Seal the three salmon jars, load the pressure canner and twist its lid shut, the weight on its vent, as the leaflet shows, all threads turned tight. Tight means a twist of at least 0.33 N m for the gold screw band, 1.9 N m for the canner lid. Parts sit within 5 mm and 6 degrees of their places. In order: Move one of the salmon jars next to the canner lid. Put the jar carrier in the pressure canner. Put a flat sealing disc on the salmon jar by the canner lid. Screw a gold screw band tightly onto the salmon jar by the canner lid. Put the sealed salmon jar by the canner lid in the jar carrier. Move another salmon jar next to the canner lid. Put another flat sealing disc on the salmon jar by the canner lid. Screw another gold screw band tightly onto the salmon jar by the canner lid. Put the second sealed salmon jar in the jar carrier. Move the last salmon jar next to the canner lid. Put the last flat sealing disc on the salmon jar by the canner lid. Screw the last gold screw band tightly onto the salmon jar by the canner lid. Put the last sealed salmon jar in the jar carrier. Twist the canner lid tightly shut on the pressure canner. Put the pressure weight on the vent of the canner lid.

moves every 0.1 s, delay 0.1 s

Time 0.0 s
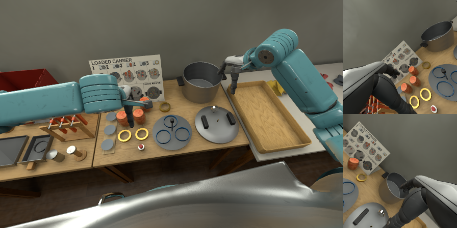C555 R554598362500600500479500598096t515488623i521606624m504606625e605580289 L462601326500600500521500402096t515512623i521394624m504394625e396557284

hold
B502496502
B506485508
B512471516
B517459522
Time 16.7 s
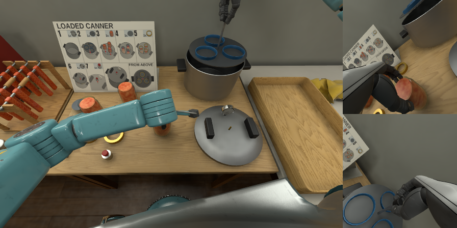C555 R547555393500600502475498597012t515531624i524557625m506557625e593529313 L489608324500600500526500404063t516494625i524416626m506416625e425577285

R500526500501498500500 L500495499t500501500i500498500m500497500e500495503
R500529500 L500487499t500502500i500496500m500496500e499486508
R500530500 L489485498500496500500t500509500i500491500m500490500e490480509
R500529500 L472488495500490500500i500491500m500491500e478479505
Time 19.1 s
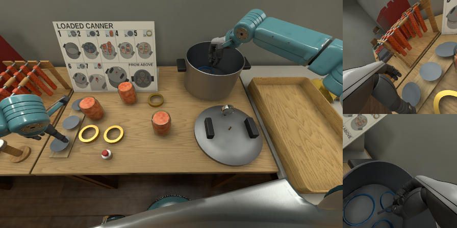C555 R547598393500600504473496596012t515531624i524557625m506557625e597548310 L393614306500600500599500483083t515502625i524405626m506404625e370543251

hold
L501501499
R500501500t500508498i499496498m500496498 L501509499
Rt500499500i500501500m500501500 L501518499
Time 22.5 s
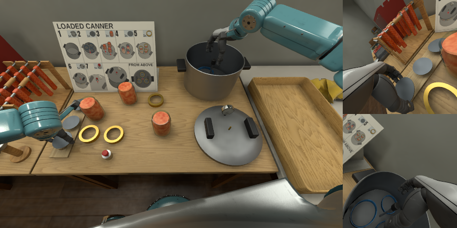C555 R543587388493600503477496597086t515496625i524598626m507597626e601545308 L399618307500600500598500480063t515493624i524415626m506416626e373546256

R482492465497507513500i500503499 L541488507500506500500e518499529
R482492465497507513500i500502499e515499487 L542490508500506500500e521498531
R482493465497507514500e515498487 L542490508500507500500
R481493465498507514500 L542490508500507500500e525497529
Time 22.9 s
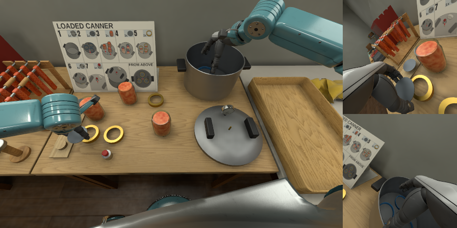C555 R534583372474597500488497599096t515489623i524604625m507605626e608545303 L416612310500600500596500471063t515493624i524415626m506416626e380545267

R481497464498506513500 L542491507500507500500e528489530
R482505467499506513500 L542491508500506500500e532481531
R484514469499507514500 L542491508499506499500e534477529
R485520471499507514500 L541490508499507500500e535479525
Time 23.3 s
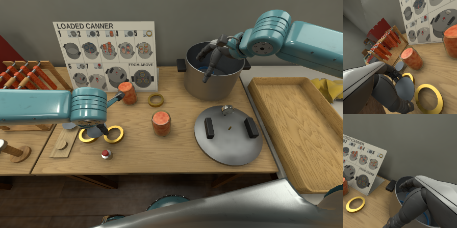C555 R526582358456590502498497600096t515489623i524605624m507605626e613546298 L434609313500600500592500462063t515493624i524415626m506416626e392541280

R485523471499507514500 L541490507500507500500e537480522
R485526471500507513500 L542490507500506499500e538482519
R486527472501507513500 L542491508500506499500e536488516
R485527472501507514500 L542490508500507500500
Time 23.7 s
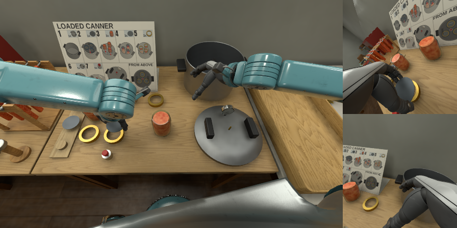C555 R519591346440579507509498600096t515489623i524605624m507605626e615553293 L452604316500600500588500453063t515493624i524415626m506416626e408533290

R485528472501507514500 L541491507500507500500
R485527472502507513500 L540490507500507500500
R485527472502507513500 L539491507500506499500
R485527472502507513500 L535492507500505499500
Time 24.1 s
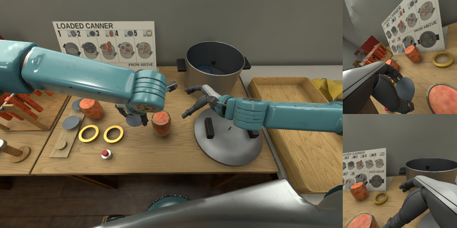C555 R512602334426566515520499598096t515489623i524605624m507606626e614566288 L469600319500600500583500445063t515493624i524415626m506416626e423531295

R486526473503507513500 L531494506500505500500
R487523476503507511500 L526494505501505500500e521509503
R489519480503505509500 L522495504501504500500e515513502
R492514486502504506500 L517496503500503499500e513509501
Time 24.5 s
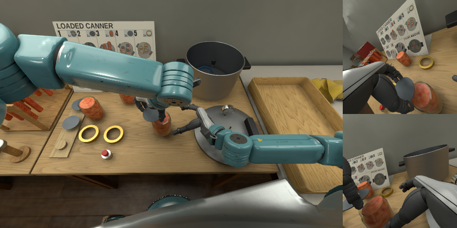C555 R506612323418551526530500595096t515489623i524605624m507606626e609582280 L483597322500600500579500439063t515493624i524415626m506416626e434532297

R495509491502502504500 L513497502
R497505495501501502500 L507499501
L502500501
hold
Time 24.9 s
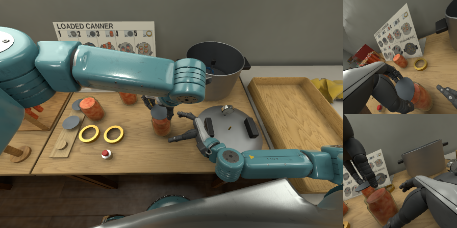C555 R503616318415544530533500594096t515489623i524605624m507606626e606588276 L489596323500600500577499437063t515493624i524415626m506416626e438535297

hold
R492503503 L500506500
R484508506e484510508 L499512501e500512500
R479510508 L498515501e499517500
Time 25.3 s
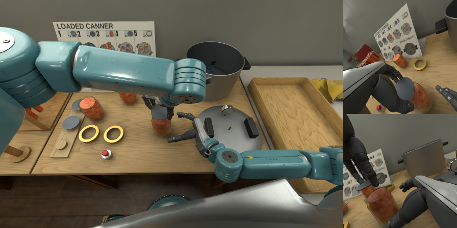C555 R502617319416544530533500594096t515489623i524605624m507606626e605589276 L489597323501600500577499437063t515493624i524415626m506416626e438535297

R480510508 L499514501e499517500
R482509507 L500511500e501514500
R484508506 L500509500e500513499
R487506504 L500507500e500512499
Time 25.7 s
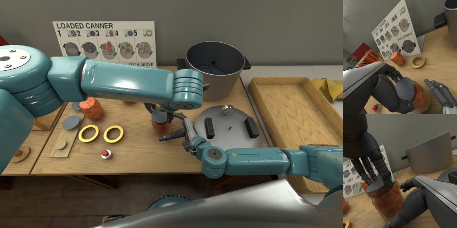C555 R493621322416544530533500594096t515489623i524605624m507606626e597593279 L489602323501600500577499437063t515493624i524415626m506416626e437542297

R491504503 L499507500e500511499
R496503502 Le500507499
R499501501 L500501500
hold
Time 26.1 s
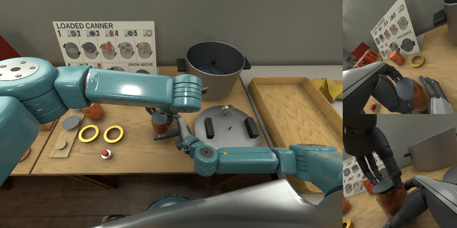C555 R489623324416544530533500594096t515489623i524605624m507606626e592596280 L488605323501600500577499437063t515493624i524415626m506416626e437546297

hold
hold
Rt500504501i500491501m500495499 L500500500500500501500t500498500i500501500m500501500
Rt500510501i500485501m500490499 Lt500499500i500500501m500500501
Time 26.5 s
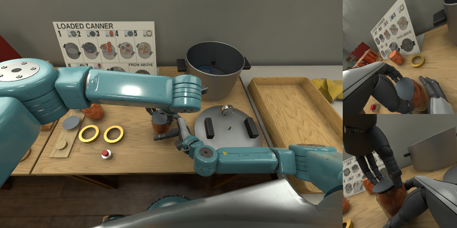C555 R489623323416544530533500594096t515489623i524605624m507606626e592596280 L488605323501600500577499437063t515493625i524415626m506416626e437546297

Rt500512501i500486501m500489500 L500499500t500501500i500499500m500499500
Rt500512500i500488500m500488500 L500498500t500502500i500498500m500498500
Rt500511500i500488500m500488500 L500493500t500503500i500497499m500498499
Rt500511500i500490500m500488500 L497488500t500503500i500497500m500497500
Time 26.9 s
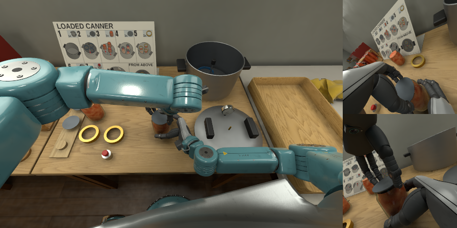C555 R489623324416544530533500594075t515501625i524589626m507594625e592596280 L488605323500600500577500437065t515494624i524414626m506415626e437546297

Rt500501500i499500500m500497500 L484486498t500508500i500491500m500490500e483488500
Rt500508500i499498500 L469488496t500511500i500490500m500486500e470478499
Rt501516500i499494500m500496499 L458497494t500508500i500490500e462473496
Rt501521499i499491499m500493499 L453506493500500500500e457482492
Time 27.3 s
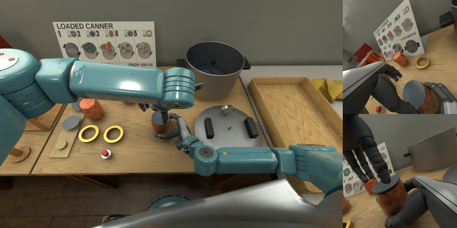C555 R489623323415544530533500594070t515503624i524587626m507588625e592596280 L482600323500600500577500436082t515502625i524406626m506406626e431541297

L451513493e456492489
Rt501520499i499489499m500491499 L452516493e460490487
L453518493e462492485
L454519494e463499483
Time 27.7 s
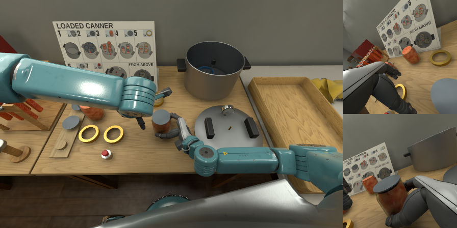C555 R489623323416544530533500594067t515505624i524586625m507588625e593596280 L462604319500600500577500436091t515506625i524400626m506400626e413534292

L458522494
L464522495
L476520496e480515487
L488516498e490513493
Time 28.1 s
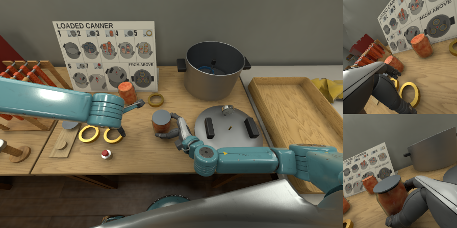C555 R489623323416544530533500594067t515505624i524586625m507588625e593596280 L444613317500600500577500436091t515506625i524400626m506400626e399536285

L495510500
hold
hold
hold
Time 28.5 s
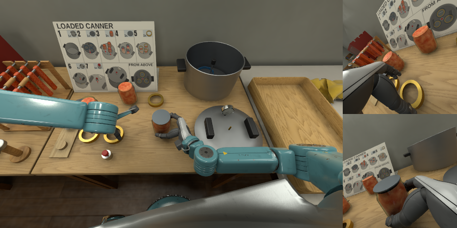C555 R489623323416544530533500594067t515505624i524586625m507588625e592596280 L440618317500600500577500436091t515506625i524400626m506400626e396540283

L501509500
L501518500
L501519500
L500515500
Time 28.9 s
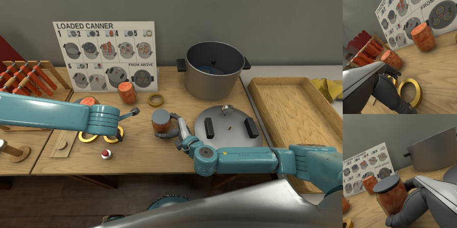C555 R489623323416544530533500594067t515505624i524586625m507588625e592596280 L440621317500600500577500437091t515506625i524400626m506400626e397542284

L500512499
L500509499
L500505500
hold
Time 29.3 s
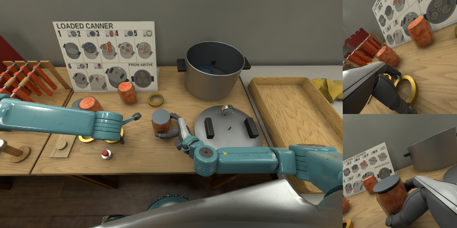C555 R489623323416544530533500594067t515505624i524586625m507588625e592596280 L440627317500600500577500436091t515506625i524400626m506400626e398546284

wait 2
Rt502529497i499485499m499486498 Lt500495500i500504500m500505500
Rt502533496i499483499m499485498 Lt500489500i500510500m500510500
Rt502534495i499482499m499484498 Lt500489500i500510500m500511500
Ri499482499 Lt500490499i500509499m500511499
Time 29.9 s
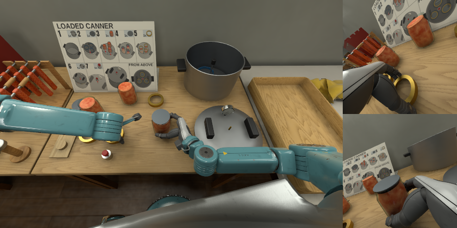C555 R489623323416544530533500594067t515505624i524586625m506588625e592596280 L440627317500600500577500436082t515501625i524405626m506404626e398546284

Lt500499500i500499500m500501500
Lt500487500i499503500m500504499
Lt501474499i499509501m500509499
Lt502468497i499514500m500514498
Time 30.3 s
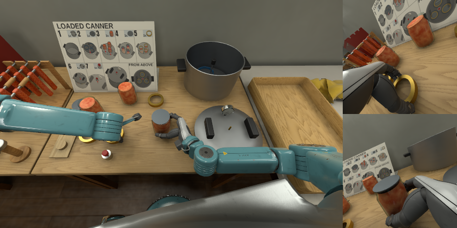C555 R489623323416544530533500594066t515506624i524586625m506588625e592596280 L440627317500600500577500436072t515496624i524409626m506410625e398546284

Lt502471497i499514500m500515498
Lt502469495i499518499m500518497
hold
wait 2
L504487501e502489503
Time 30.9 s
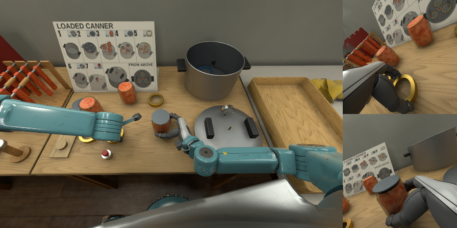C555 R489623323416544530533500594066t515506624i524586625m506588625e592596280 L440627317500600500577500436068t515494624i524411626m506411625e398546284

L509474501t501470496i498515500m500515498
L519466503500499500500t501471497i499514500m500514499
L528464504500498500500t501473497i499513500
L534463504500498500500
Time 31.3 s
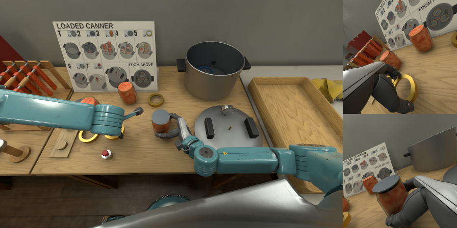C555 R489623323416544530533500594066t515506624i524586625m506588625e592596280 L444618317500600500578500437068t515494624i524410626m506411625e400541286

L537465505500498500500m500514498e529483515
L539469505499498500500e538477516
L542473506500498500500e543477515
L545481506500498500500e546487513
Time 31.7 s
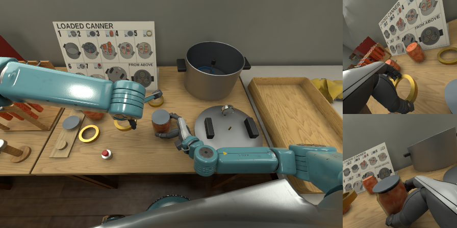C555 R489623324416544530533500594066t515506624i524586625m506588625e592596280 L460604319500600500580500439069t515494624i524410626m506411625e412534292

L547489506500498500500e545496510
L545495506500498500500e543506508
L541499505e536517505
L531501504500499500500e526522503
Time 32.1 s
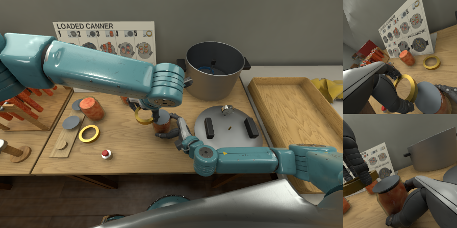C555 R489623324416544530534500594066t515506624i524586625m506588625e592596280 L479598322500600500581500442069t515494624i524410626m506411625e431531297

L520500503e517519501
L510500502
hold
hold
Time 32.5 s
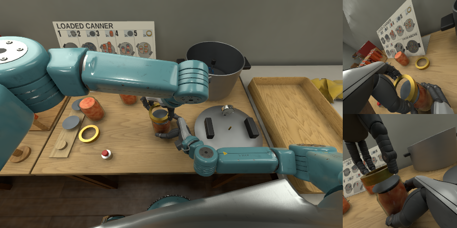C555 R489623323416544530533500594066t515506624i524586625m506588625e592596280 L489598323499600500582500443069t515494624i524410626m506411625e440538297

hold
L500502500500499499500
L500504500
L499505500500500500500
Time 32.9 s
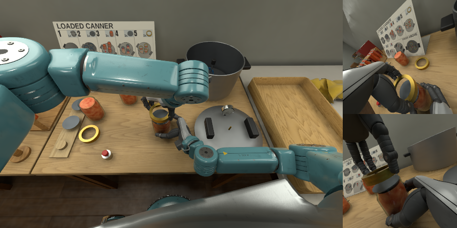C555 R489623323416544530533500594066t515506624i524586625m506588625e592596280 L489598323500600500582499443069t515494624i524410626m506411625e440538297

L499506500
L500506500
L500506500
L500505500
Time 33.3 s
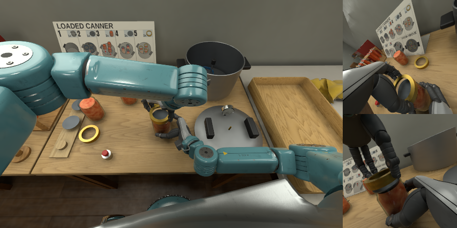C555 R489623323416544530533500594066t515506624i524586625m506588625e592596280 L489601323500600500582500443069t515494624i524410626m506411625e440540297

L500505500e500508500
L500505500e499511499
L501504499e500510499
L501503499e500508499
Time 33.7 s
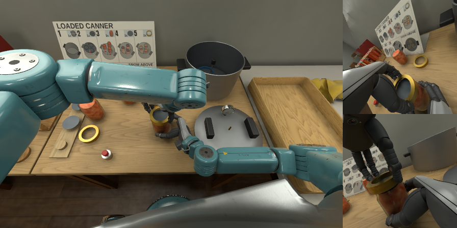C555 R489623323416544530533500594066t515506624i524586625m506588625e592596280 L489603323500600500582500443069t515494624i524410626m506411625e440543297

L501504500
L500504500
L500504500
L500503500
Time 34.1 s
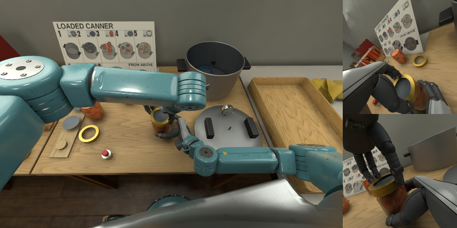C555 R489623323416544530533500594066t515506624i524586625m506588625e592596280 L489604323500600500582500443069t515494624i524410626m506411625e440546297

L500503500
Rt501534495i498481498m500483497
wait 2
L500503500500512500500t502474498m500513499e491503500
L499503500500526500500e480503499
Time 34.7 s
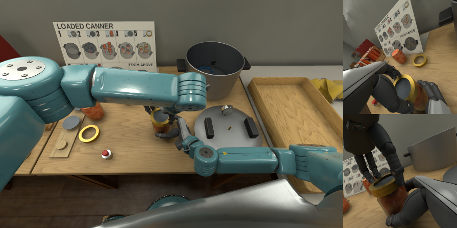C555 R489623324416544530533500594066t515506624i524586625m506588625e592596280 L489605323500600500582500443069t515494624i524410626m506411625e440546297

L499503500500538500500e471490499
R500500500 L500503500499547500500t502473497
L500503500499551500500t502470496i498514499m500515498
L500503500500551500500t502468496i498515500
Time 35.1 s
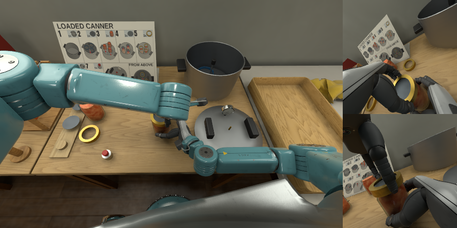C555 R489623324416544530534500594066t515506624i524586625m506588625e592596280 L489605323500600500545500410069t515494624i524410626m506411625e429542297

L500503500500551500500
L500503500499552500500
L499503500499552500500t501470496e465488486
L499503500499550500500
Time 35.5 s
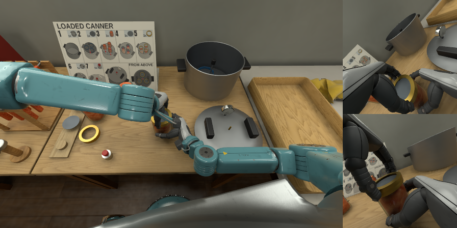C555 R489623324416544530534500594066t515506624i524586625m506588625e592596280 L489605323499600500472500404068t516494625i523411626m506411625e411538292

L500503500500544499500
L500503500500537499500e495481496
L499502500499533500500
L500502501499531500500
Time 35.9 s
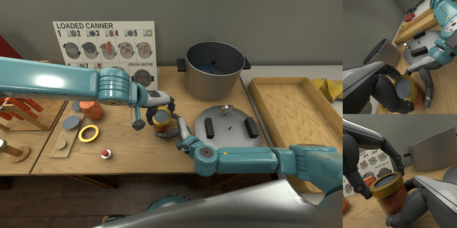C555 R489623323416544530534500594066t514506624i524586625m506588625e593596280 L489605323500600500420500440068t515494624i523410626m506411625e405531288

L500502501500530500500t501472497i500514500m501514499e498520501
L500502501500530500500e496540500
L500502500500534500500e503550501
L500502500500542500500
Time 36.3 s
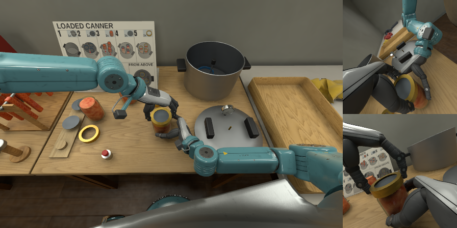C555 R489623323416544530534500594066t514506624i524586625m506588625e593596280 L489605324500600500402500479069t516494624i524411626m506411625e405536289

L500502500500549500500
L501502500499552500500
L501502500499548500500
L502502499500540500500
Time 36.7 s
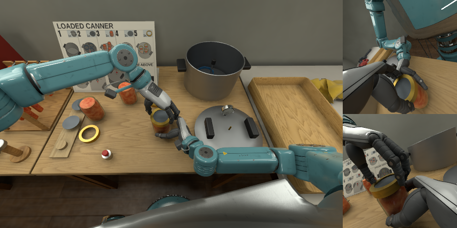C555 R489623323416544530534500594066t514506624i524586625m506588625e592596280 L489605324500600500410500544069t516494624i524411626m506411625e415549292

L501502499500528500500
L500501499500514500500
hold
L500501499500501501500
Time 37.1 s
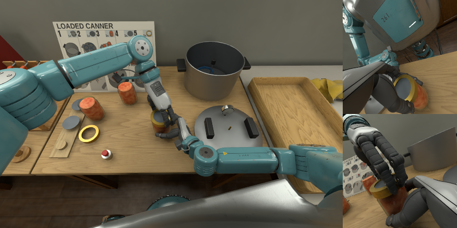C555 R489623323416544530534500594066t514506624i524586625m506588625e592596280 L489605324501600500436500577069t516494624i524411626m506411626e427550295

hold
Lt500477498i499511500m500511499
Lt500491500i500504500m500504500
L500502499500500500500t500501500i500499500m500499500
L500502500500499500500t500501500
L500501500t500501500i500498500m500498500
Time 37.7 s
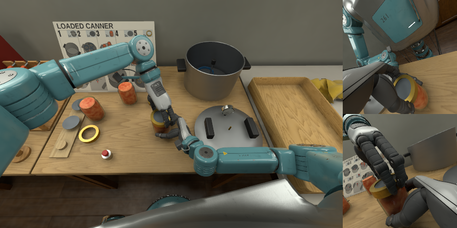C555 R489623323416544530534500594066t514506624i524586625m506588625e592596280 L489605324500600500436500577071t515496624i524410626m506411626e428550295

L500501500500499500500t500501500i500497500m500497500
L500500500500498500500t500505500i500495500m500495500
L500500500500487500500t500508500i500494500m500494500e485498497
L500500500500473500500t500506500i499497500m500496500
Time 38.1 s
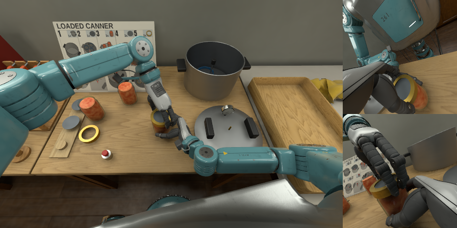C555 R489623323416544530533500594066t514506624i524586625m506588625e592596280 L489606324500600500435500576077t515499624i525407626m506407626e427550295

L499500500500459500500t500502500
L500500500500450500500e455493486
L500499500500450499500
L500499500500455499500t500499500e471475490
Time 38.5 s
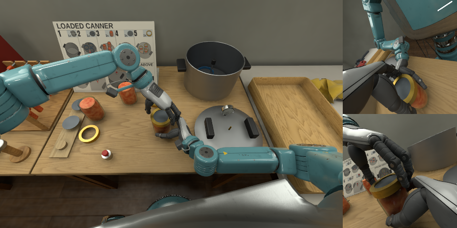C555 R489623323416544530533500594066t514506624i524586625m506588625e593596280 L489606324499600500405499530086t515504624i524403626m506403626e412549291

L500500500500458500500
L500500499500461500500e490475496
L500499499500464499500e493493496
L500500499500464499500
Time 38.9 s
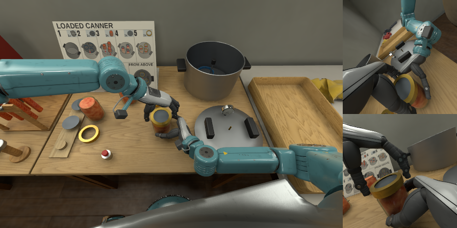C555 R489623323416544530533500594066t514506624i524586625m506588625e592596280 L489606324499600500405499469085t515503624i524403626m506403626e404538288

L500500500500460500500
L501499501500457500500
L501499502501452499500
L501500502501447499500
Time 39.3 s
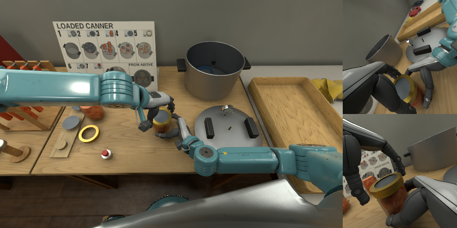C555 R489623323416544530533500594066t514506624i524586625m506588625e592596280 L489606323499600499437499423085t515503624i524403626m506403626e404542288

L501500501501444500500e539515515
L501500500500443500500
L500500500500443500500e550513512
L500500500500443501500e551501510
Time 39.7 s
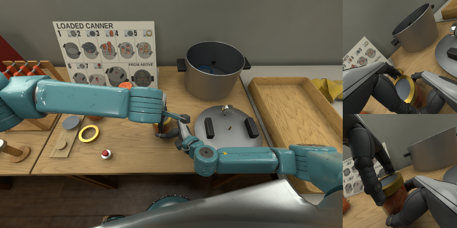C555 R489623323416544530533500594066t514506624i524586625m506588625e592596280 L489605324501600500511500401085t515503624i524403626m506403626e419549293

L500500500500448501500e547497507
L500500499500457501500
L500500499499471501500e523504500
hold
